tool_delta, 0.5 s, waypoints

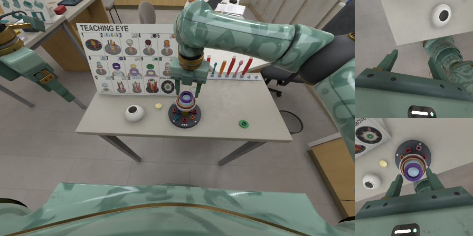R 37 330 312, 1 100 0, 98 -1 -21, 60. L -343 251 240, 0 100 0, 89 0 -45, 80. Base. Camera 478, 0 86 52, 100 0 0

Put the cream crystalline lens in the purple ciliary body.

R501601495 L581564553500499488500 B500500500
